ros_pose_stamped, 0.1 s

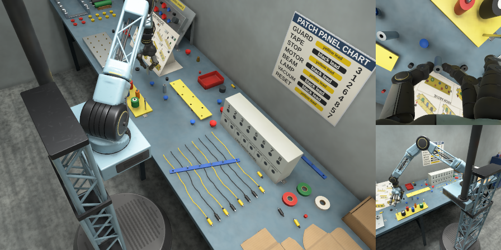R 547 578 108, 0 0 -100, -53 85 0, 15, tips 0 -21 175, 30 111 168, 0 17 177, -30 113 166. Base. Camera -128 -698 1228, 41 51 -76, 82 -57 6
pose: {position: {x: 0.5470, y: 0.5781, z: 0.1081}, orientation: {x: -0.277, y: 0.961, z: 0.002, w: 0.000}}
gripper: {position: 0.0153}
thumb: {thumb_x: 0.0000, thumb_y: -0.0214, thumb_z: 0.1753}
index: {index_x: 0.0303, index_y: 0.1115, index_z: 0.1676}
middle: {middle_x: 0.0000, middle_y: 0.0171, middle_z: 0.1775}
ring: {ring_x: -0.0303, ring_y: 0.1134, ring_z: 0.1659}
base: {forward: 0.0000, left: 0.0000, turn_left: 0.000}

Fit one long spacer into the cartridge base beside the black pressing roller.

pose: {position: {x: 0.5223, y: 0.5917, z: 0.1388}, orientation: {x: -0.277, y: 0.961, z: 0.001, w: -0.001}}
gripper: {position: 0.0008}
thumb: {thumb_x: 0.0000, thumb_y: -0.0127, thumb_z: 0.1724}
index: {index_x: 0.0303, index_y: 0.1035, index_z: 0.1726}
middle: {middle_x: 0.0000, middle_y: 0.0034, middle_z: 0.1719}
ring: {ring_x: -0.0303, ring_y: 0.1054, ring_z: 0.1709}
base: {forward: 0.0001, left: 0.0000, turn_left: 0.000}
